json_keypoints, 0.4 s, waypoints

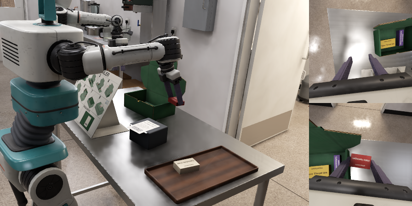R 621 -156 112, 36 -8 -93, -21 -98 0, 74. L 578 260 183, 0 -14 -99, 1 -99 14, 62. Base. Camera -368 -1053 573, 65 68 -34, 74 -67 7
{"right": {"points": [578.3, -146.6, 223.7, 630.9, -110.0, 111.9, 611.6, -202.1, 112.3]}, "left": {"points": [577.7, 276.2, 302.0, 578.0, 219.0, 188.7, 577.3, 300.6, 177.5]}, "base": [0.0, 0.0, 0.000]}

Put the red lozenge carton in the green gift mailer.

{"right": {"points": [595.9, -11.5, 224.1, 643.1, 32.4, 113.0, 638.8, -59.3, 112.8]}, "left": {"points": [577.6, 276.5, 302.0, 577.9, 219.2, 188.9, 577.2, 300.7, 177.5]}, "base": [0.0, -0.1, -0.001]}
